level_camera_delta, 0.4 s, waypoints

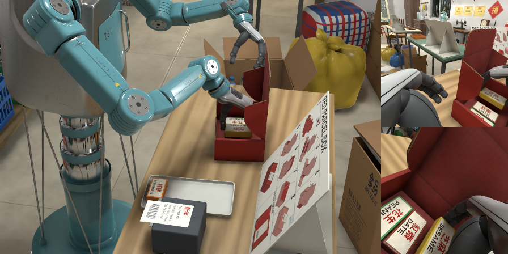R 140 958 1442, -1 100 0, 100 1 -5, 76, tips 15 2 125, 21 93 126, 5 93 125. L 171 866 1667, -34 71 -62, -87 0 49, 68, tips 15 -5 124, 21 -88 125, 4 -88 125. Base. Camera 1020, 0 55 83, 100 0 0

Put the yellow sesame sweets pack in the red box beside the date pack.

R500534503500500500485t501512501i500492500m500496500 L500500500500500500501t500500500i500500500m500500500 B500500500
